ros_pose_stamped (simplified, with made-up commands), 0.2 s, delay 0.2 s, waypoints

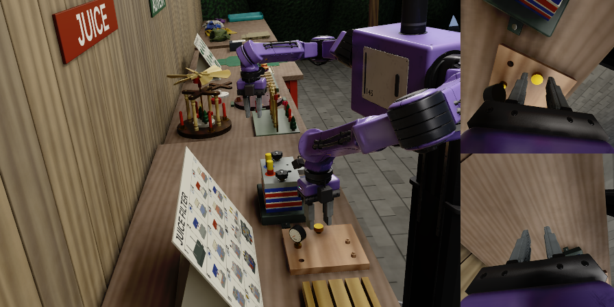R 351 -434 1032, -1 0 -100, -86 51 0, 30. L 367 100 902, 0 0 -100, -100 0 0, 39. Base. Camera 817 1016 1548, -23 -89 -40, -96 28 -8
right_pose: {position: {x: 0.3510, y: -0.4342, z: 1.0316}, orientation: {x: 0.494, y: -0.870, z: -0.001, w: 0.003}}
right_gripper: {position: 0.0300}
left_pose: {position: {x: 0.3670, y: 0.0996, z: 0.9021}, orientation: {x: -0.706, y: 0.708, z: 0.000, w: 0.000}}
left_gripper: {position: 0.0386}
base: {forward: 0.0000, left: 0.0000, turn_left: 0.000}

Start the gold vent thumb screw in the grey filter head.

right_pose: {position: {x: 0.3512, y: -0.4352, z: 1.0307}, orientation: {x: 0.494, y: -0.870, z: 0.000, w: 0.000}}
left_pose: {position: {x: 0.3670, y: 0.0996, z: 0.8901}, orientation: {x: -0.705, y: 0.709, z: -0.001, w: 0.000}}
base: {forward: -0.0006, left: 0.0000, turn_left: 0.000}
